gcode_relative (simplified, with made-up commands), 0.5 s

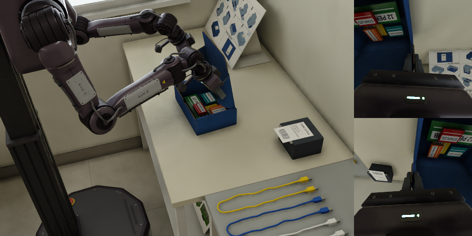R 590 -129 170, 50 1 -87, -17 98 -8, 8. L 588 129 170, 50 -1 -86, 16 98 8, 7. Base. Camera 126 -1262 1099, 19 74 -64, 95 -31 -8

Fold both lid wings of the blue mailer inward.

T1 G91 G1 X-10.9 Y18.4 Z-6.8 A5.3 B-3.2 C-13.7 S4.8
T2 G91 G1 X-10.4 Y-19.3 Z-6.1 A-5.3 B-3.1 C13.8 S5.3
